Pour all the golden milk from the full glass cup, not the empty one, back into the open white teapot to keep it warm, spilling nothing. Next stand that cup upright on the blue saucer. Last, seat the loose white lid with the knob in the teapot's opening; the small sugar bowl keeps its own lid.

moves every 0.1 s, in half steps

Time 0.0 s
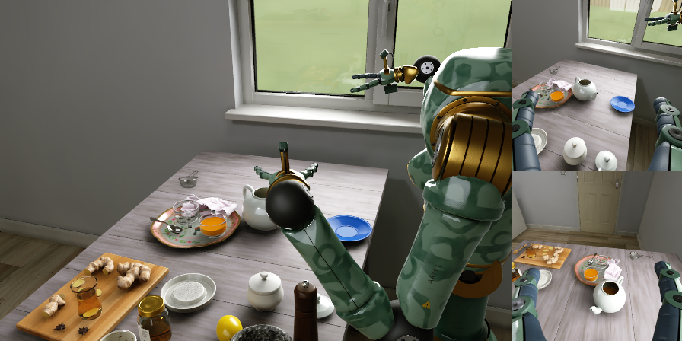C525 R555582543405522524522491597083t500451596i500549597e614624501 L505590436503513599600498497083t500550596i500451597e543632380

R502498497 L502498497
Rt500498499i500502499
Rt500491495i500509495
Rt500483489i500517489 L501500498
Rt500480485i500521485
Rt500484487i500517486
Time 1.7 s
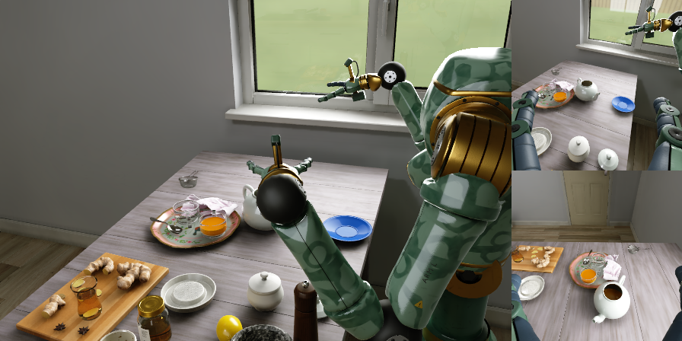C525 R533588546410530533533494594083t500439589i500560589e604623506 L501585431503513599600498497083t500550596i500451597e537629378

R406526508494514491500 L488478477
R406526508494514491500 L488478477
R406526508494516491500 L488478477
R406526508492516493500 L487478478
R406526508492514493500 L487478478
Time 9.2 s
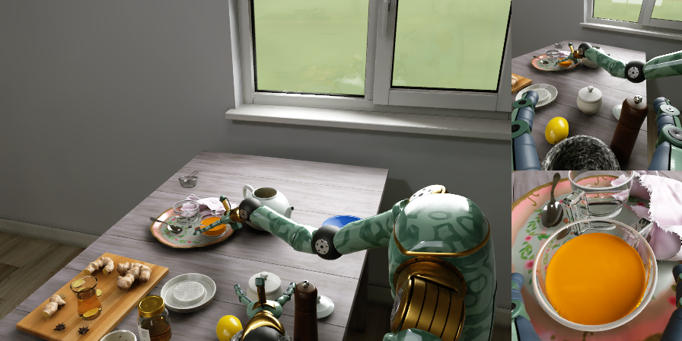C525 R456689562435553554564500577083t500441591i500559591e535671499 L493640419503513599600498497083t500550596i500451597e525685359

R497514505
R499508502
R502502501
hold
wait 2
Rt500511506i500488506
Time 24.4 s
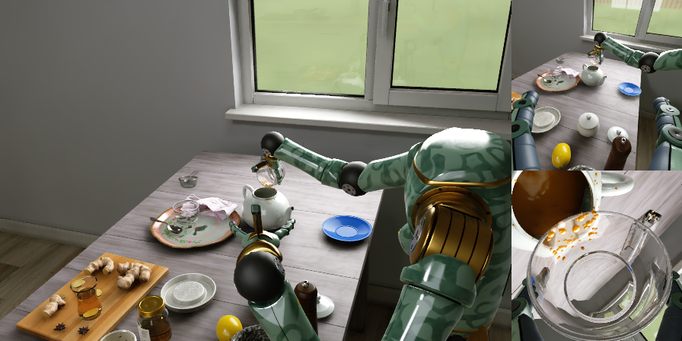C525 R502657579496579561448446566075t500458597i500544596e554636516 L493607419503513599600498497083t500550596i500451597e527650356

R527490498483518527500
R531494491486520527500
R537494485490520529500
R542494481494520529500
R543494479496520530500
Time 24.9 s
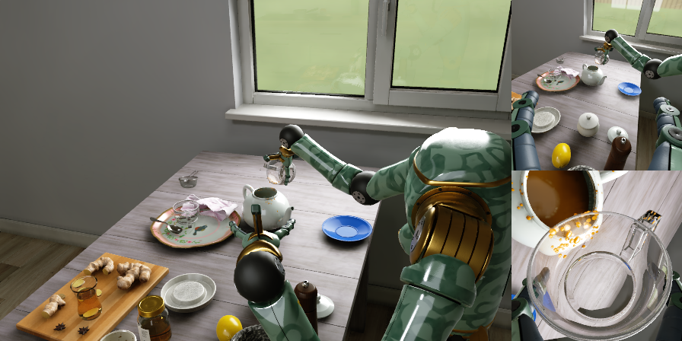C525 R510655576485583553477445580075t500458597i500544596e562644516 L493607419503513599600498497083t500550596i500451597e527650356

R543494479496520530500
R543496479496520530500
R543496479496520530500
R543498479494520529500
R542502481494520529500
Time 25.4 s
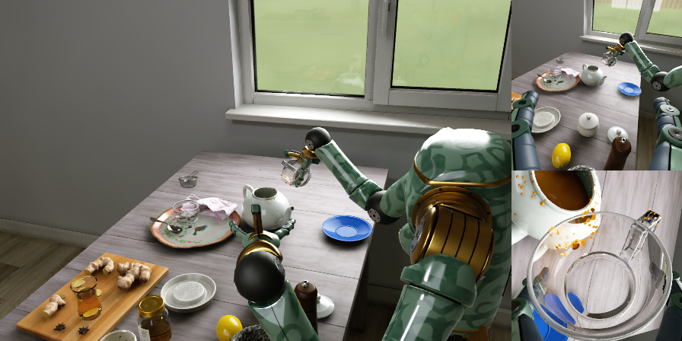C525 R521655571471579554509447584075t500458597i500544596e571655509 L493607419503513599600498497083t500550596i500451597e527650356

R540506480496520530500
R540506480496520530500
R539508482497520528500
R539512482497520528500
R537514481496520530500
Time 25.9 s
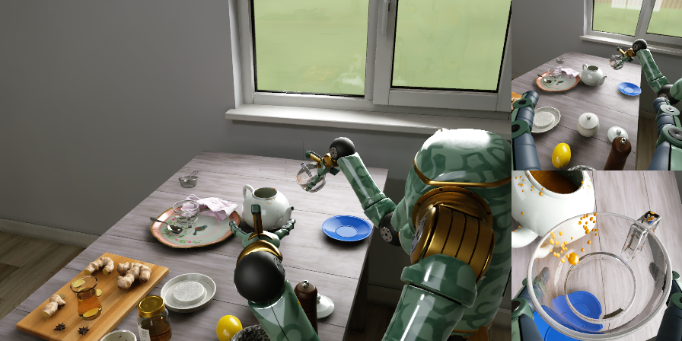C525 R532658566460572557539457581075t500458597i500544596e577663498 L493607419503513599600498497083t500550596i500451597e527650356

R536516482496520530500
R536520482496520530500
R536522482496520530500
R535522484496520530500
R535524484496520530500
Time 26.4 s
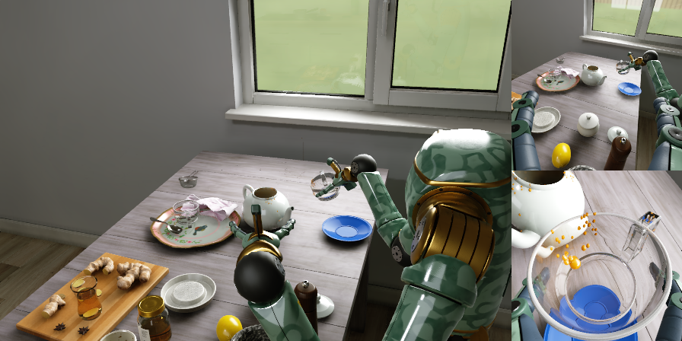C525 R541663561452561563564476573075t500458597i500544596e581669483 L493607419503513599600498497083t500550596i500451597e527650356

R536530482494520529500
R539534482494520529500
R540546480496518526500
R540556480496514521500
R535556484499510513500
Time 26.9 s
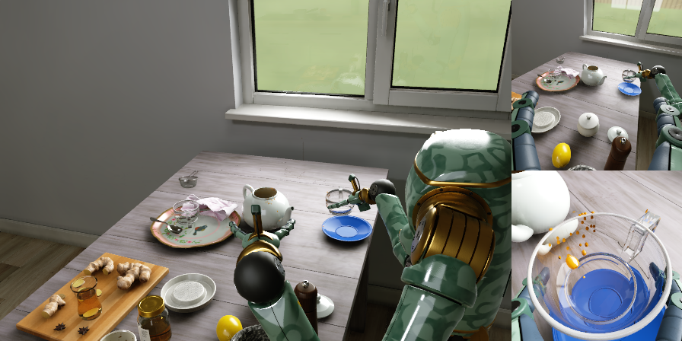C525 R551675556449552569579497561075t500458597i500544596e585671467 L493607418503513599600498497083t500550596i500451597e527650356

R528550489500504507500
R519538493
R510524495500500500500
R507510497
hold
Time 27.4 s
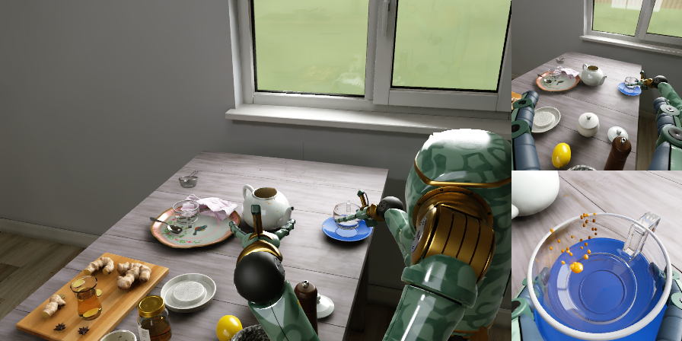C525 R556684554449550570581500559075t500458597i500544596e589671462 L493607419503513599600498497083t500550596i500451597e527650356

hold
hold
hold
hold
R498500499
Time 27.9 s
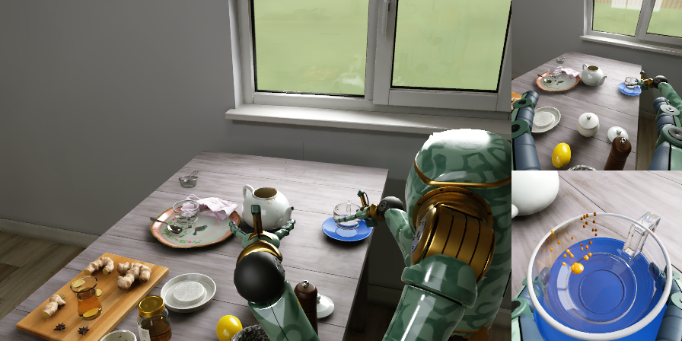C525 R556684554449550570581500559075t500458597i500544596e589671462 L493607418503513599600498497083t500550596i500451597e527650356

hold
R500498500
hold
hold
R502504501
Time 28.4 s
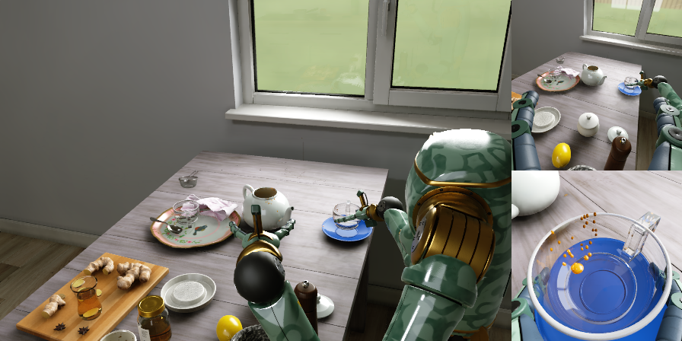C525 R555684554449550570581500559075t500458597i500544596e588671462 L493607418503513599600498497083t500550596i500451597e527650356

R504510500
R504516500
R504520500
R503520499
R502516501
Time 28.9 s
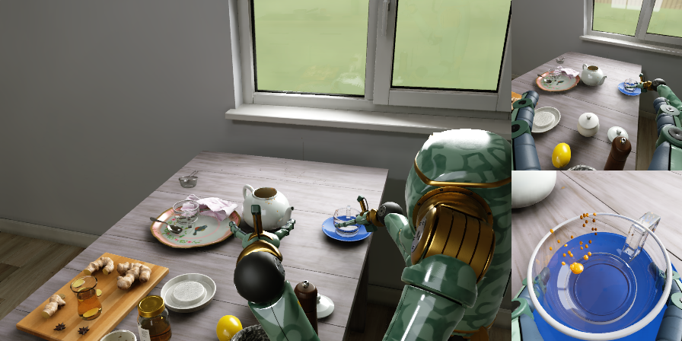C525 R556689554449550570580500559075t500458597i500544596e590671462 L493607418503513599600498497083t500550596i500451597e527650356

R502510501
R503504499
hold
hold
hold
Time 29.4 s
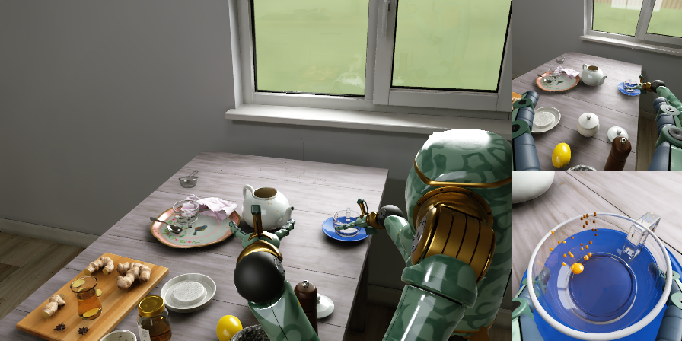C525 R556691554449550570580500559075t500458597i500544596e590671462 L493607418503513599600498497083t500550596i500451597e527650356

Rt500524500i500458495
Rt500501500i500499500
Rt500498500i500502500
Rt500497500i500504500
Rt500490498i500509498
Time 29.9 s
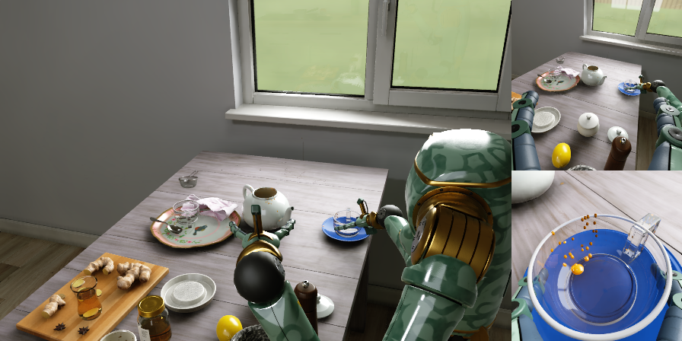C525 R556690554449550570580500559082t500455597i500547596e590671462 L493607418503513599600498497083t500550596i500451597e527650356

R502500501t500484493i500514494
Rt500488494i500509496
Rt500495496
hold
Rt500501500i500499500
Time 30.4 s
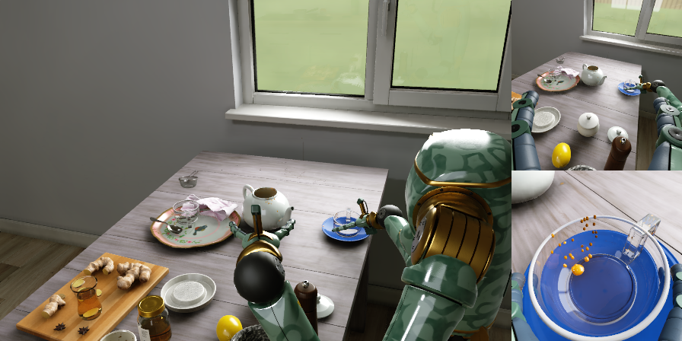C525 R556691554449550570580500559083t500442591i500558592e590671462 L493607418503513599600498497083t500550596i500451597e527650356

hold
Rt500500501
R504496498
R506490494
R508480491
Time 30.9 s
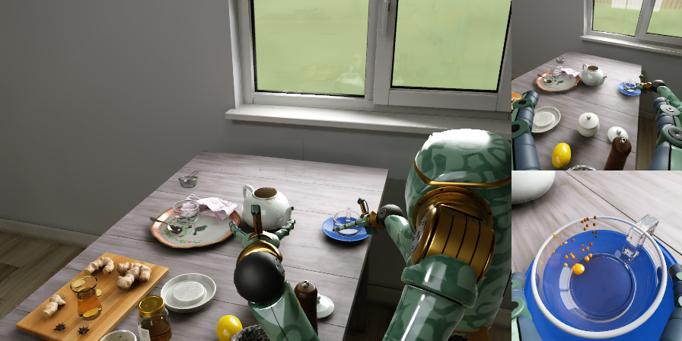C525 R556690554449550570580500559083t500442592i500557592e590671462 L493607418503513599600498497083t500550596i500451597e527650356

R513468487e513498489
R515456483e530498490
R515446483e525498494
R510450487e509500496
R507466492
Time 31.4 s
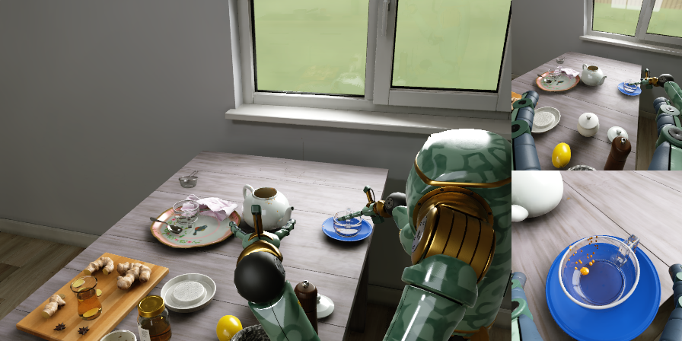C525 R559678550449550570581500559083t500442592i500557592e595670459 L493607418503513599600498497083t500550596i500451597e527650356

R505480496
hold
R503498499
hold
hold
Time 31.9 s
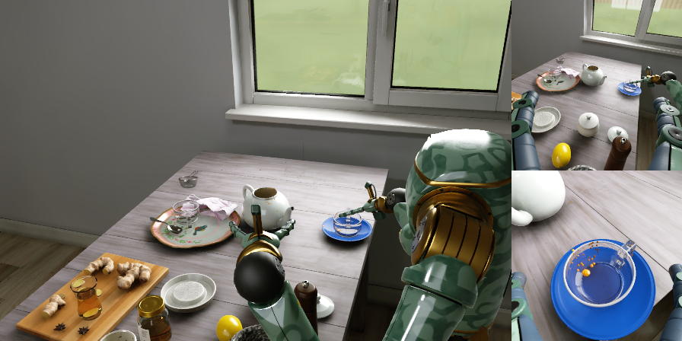C525 R560676549449550570581500559083t500442592i500557592e595670459 L493607418503513599600498497083t500550596i500451597e527650356

R496500491500494500500t500512505i500489505
R492500479498488499500t500514505
R486498466499480497500t500513504i500490504e532494489
R480500453499472497500i500488502e555490491
R476502443498466496500i500486501e556490492
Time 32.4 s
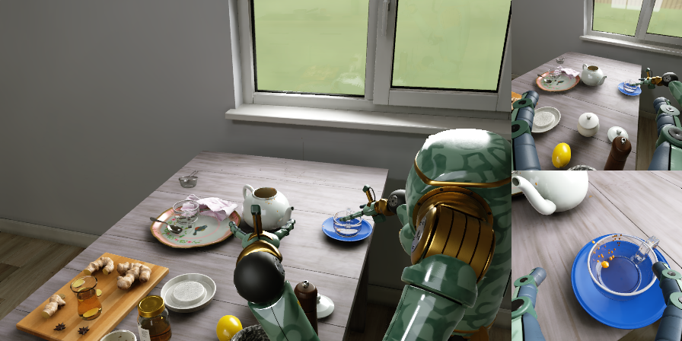C525 R557676543442551563573499568081t500455597i500547596e602669457 L493607418503513599600498497083t500550596i500451597e527650356

R474502439499464495500t500502500i500488500
R474500439500464496500t500508500i500489500
R475502438499464495500t500509500i500496500
R474502439499462495500t500509500i500495500
R474504439498462496500t500507500i500496500
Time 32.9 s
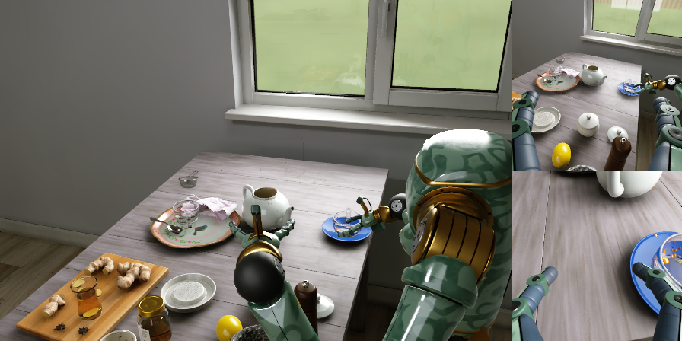C525 R548676524426556537542496591056t500465597i500532597e612666455 L493607418503513599600498497083t500550596i500451597e527650356

R474504439498464496500t500504500i500494500
R474504439499464495500t500515499i500472493
R474504439499464495500t500501500i500499500
R474506439498464496500t500500499i500505500
R473506441498464496500t500495500
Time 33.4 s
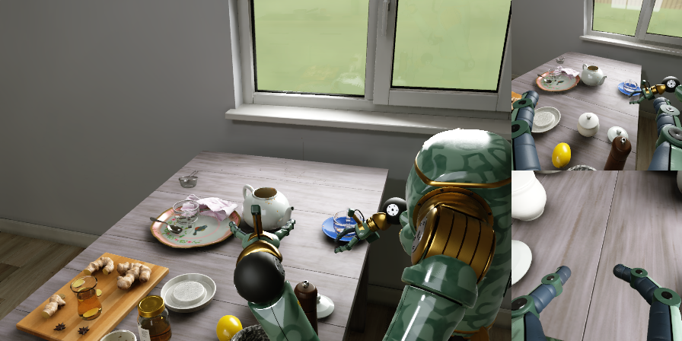C525 R540678506420560509508497600037t500473597i500521596e616665457 L493607418503513599600498497083t500550596i500451597e527650356

R471506440500464496500
R472506438500464496500
R474506439499464495500e486508515
R472504438498464496500e481510516
R471504440498464496500e479510520
